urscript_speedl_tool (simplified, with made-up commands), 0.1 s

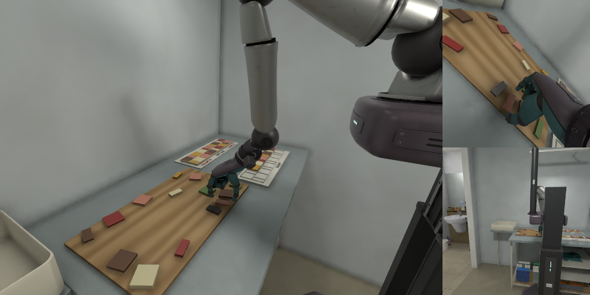R 14 369 546, 0 100 0, -97 0 26, 40, tips 15 9 124, 15 84 126, 6 44 74, -10 40 66, -21 39 59. Base. Camera 1212, 1 35 94, 100 -2 0

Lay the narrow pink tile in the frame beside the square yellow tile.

speedl(in_tool([0.000, 0.000, 0.000, 0.00, 0.00, 0.00]), a=5)
rq_move(151)
set_thumb([0.000, 0.000, 0.000])
set_index([0.000, 0.000, 0.000])
set_middle([0.000, 0.000, 0.000])
set_ring([0.000, 0.000, 0.000])
set_little([0.000, 0.000, 0.000])
set_base([0.000, 0.000, 0.00])
